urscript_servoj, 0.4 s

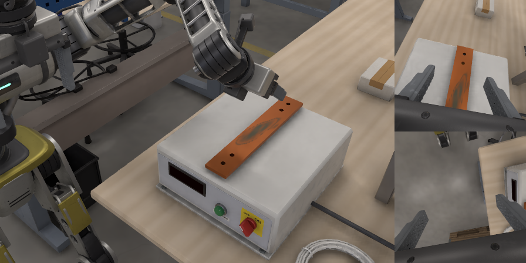R joints 143 16 -98 82 140 -104 69, 339 -33 353, 0 0 -100, 0 100 0, 110. L joints 128 32 -125 82 -96 113 122, 498 355 240, 0 74 -67, 100 0 0, 80. Torso joints 423. Camera 849 -278 725, -48 59 -65, 77 63 0
servoj([2.4950, 0.2816, -1.7098, 1.4364, 2.4396, -1.8090, 1.2015]) # right
rq_move(0) # right
servoj([2.2383, 0.5603, -2.1761, 1.4352, -1.6739, 1.9673, 2.1355]) # left
rq_move(70) # left
set_torso([0.423])

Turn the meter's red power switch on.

servoj([2.4957, 0.2803, -1.7094, 1.4348, 2.4398, -1.8098, 1.2010]) # right
servoj([2.2647, 0.5676, -2.1716, 1.4232, -1.6776, 1.9861, 2.0999]) # left
